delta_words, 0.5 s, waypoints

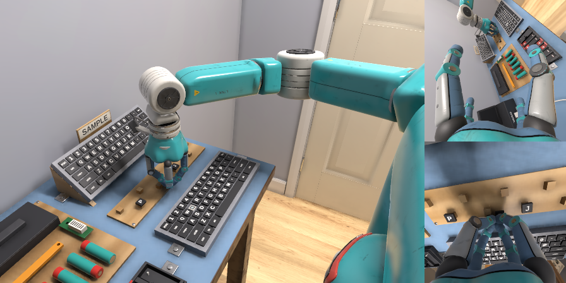R -84 477 527, 0 100 -1, 99 0 17, 0, tips 0 -7 123, 8 0 123, 0 7 123, -8 0 123. L -214 240 128, 12 53 84, 89 31 -33, 126, tips 0 73 123, 73 0 123, 0 -73 123, -73 0 123. Base. Camera 501, 1 58 82, 100 -2 0

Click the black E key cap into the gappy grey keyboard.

R up 32 away 6 cw 28 open 23t500488499i511500500m500511500r489500500 L right 0 tipaway 0 B500500500
